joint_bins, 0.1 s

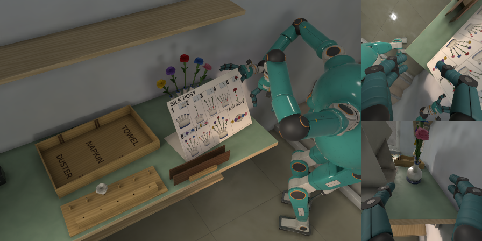R joints 94 83 -98 117 108 38 51, 592 -157 108, 76 65 -1, 64 -74 22, 112, tips 0 -65 146, 12 64 146, -12 64 147. L joints 135 83 -70 123 -56 101 74, 370 198 254, 0 0 -100, 100 0 0, 60, tips 0 39 145, 12 -38 147, -12 -38 147. Torso joints 377. Base. Camera 385 1274 1159, 23 -68 -70, -95 -31 -1

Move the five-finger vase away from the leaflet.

done
